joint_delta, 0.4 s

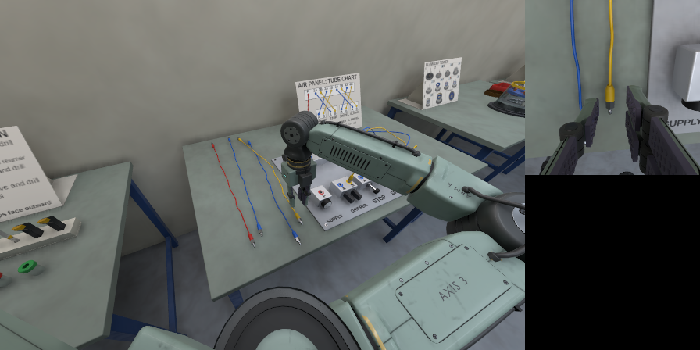R joints 56 102 -79 123 106 -100 -150, 606 21 902, -4 -13 -99, 62 -78 7, 26. Torso joints 621. Base. Camera 234 25 1354, 69 21 -69, 30 -95 0

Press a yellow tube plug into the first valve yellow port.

R504486484510480508502500 B500500500
